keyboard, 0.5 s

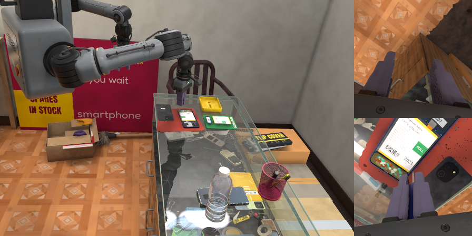R 83 692 1352, 0 100 0, -50 0 -86, 9. L -235 662 1649, 0 100 0, 83 0 56, 50. Base. Camera 1723, 5 50 87, 100 -9 0

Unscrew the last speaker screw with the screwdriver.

R> a1 w13 e62 x9
